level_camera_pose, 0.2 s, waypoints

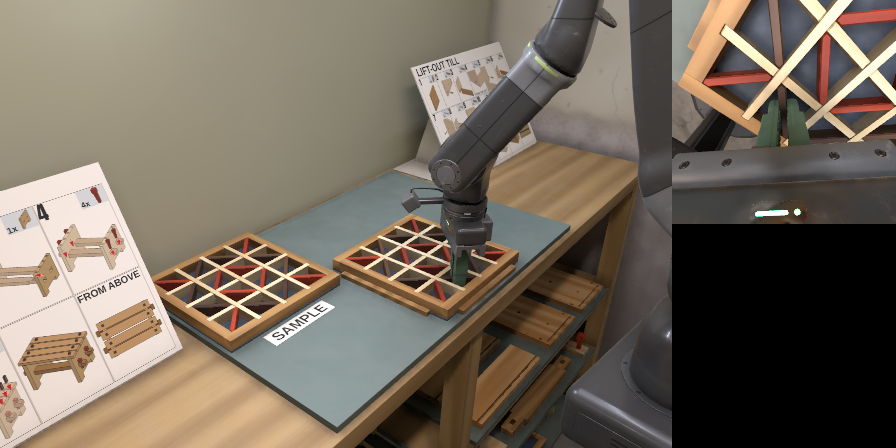R 199 544 854, 0 100 0, -6 0 100, 7. Base. Camera 575, -1 46 89, 100 1 0
R550636463500600500494500600007 B500500500

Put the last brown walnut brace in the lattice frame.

R550636463500600500494500600018
